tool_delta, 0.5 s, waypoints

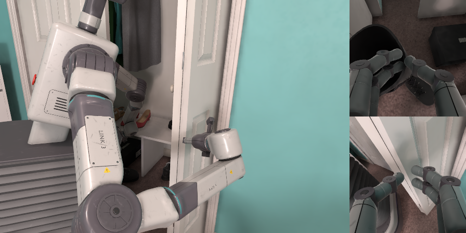R 86 406 799, -30 44 85, 95 22 22, 10, tips 0 -14 146, 12 13 147, -12 13 147. L -391 817 1536, -61 69 40, 55 0 83, 1, tips 0 3 144, 12 -17 145, -12 -12 147. Camera 1153, 2 36 93, 100 -5 0

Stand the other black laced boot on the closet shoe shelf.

R500500500500500500501t500499500i500500500m500500500 L473505452500500500499t500483490i500510496m500521490
